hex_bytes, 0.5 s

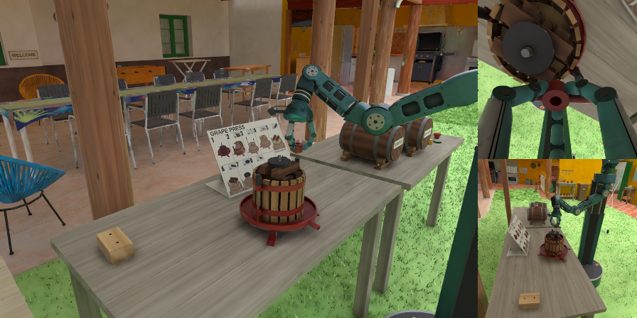R 198 341 1080, 0 100 0, 66 0 75, 30, tips 0 -24 152, 18 10 151, -22 13 152. Base. Camera 619, 0 34 94, 100 1 0

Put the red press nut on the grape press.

9295227BD8007FE742E538008008008008008008008007F3800800800
